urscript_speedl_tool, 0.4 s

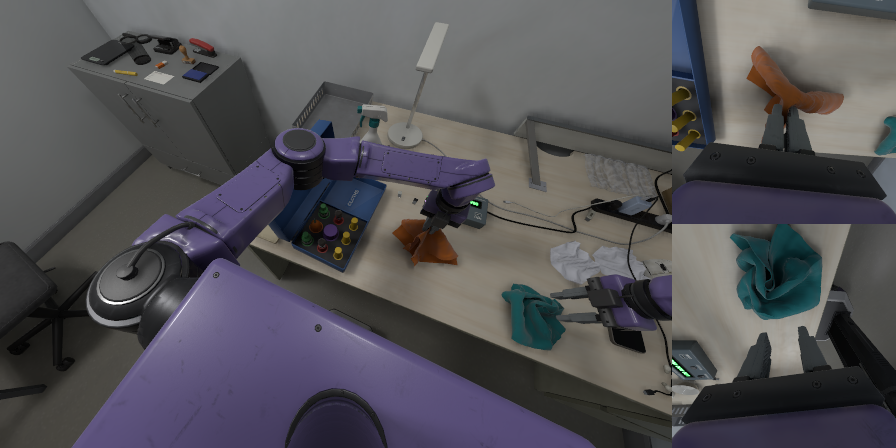R 532 554 74, -24 97 4, -16 0 -99, 40. L 265 563 290, 0 100 0, 89 0 -45, 9. Base. Head 25 62. Camera 697, 0 88 47, 100 0 0

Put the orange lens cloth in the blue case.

speedl(in_tool([0.000, 0.000, 0.000, 0.00, 0.00, 0.00]), a=5) # right
rq_move(147) # right
speedl(in_tool([0.047, -0.085, 0.054, 0.00, 0.00, 0.00]), a=5) # left
rq_move(240) # left
set_base([0.000, 0.000, 0.000])
set_head([0.00, 0.00])
